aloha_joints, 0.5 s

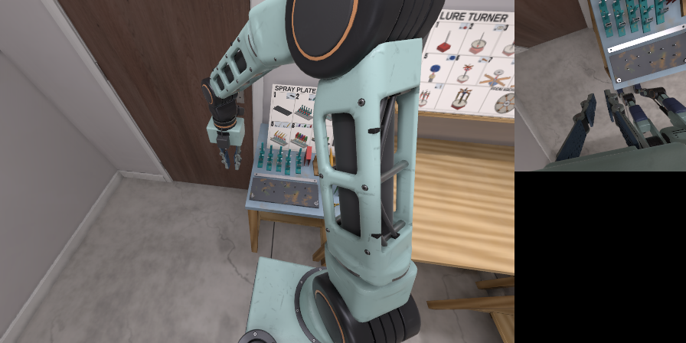R joints -29 29 16 104 -10 49 47, 393 317 201, -1 0 -100, 3 -100 0, 22. Torso joints 434. Base. Camera -8 149 741, 57 11 -81, 19 -98 0
[-0.503, 0.506, 0.271, 1.812, -0.170, 0.852, 0.828, 0.16, 0.434, 0.000, 0.000, 0.000]

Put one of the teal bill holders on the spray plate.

[-0.377, 0.720, 0.232, 1.588, -0.193, 0.862, 0.639, 0.16, 0.434, 0.000, 0.000, 0.000]
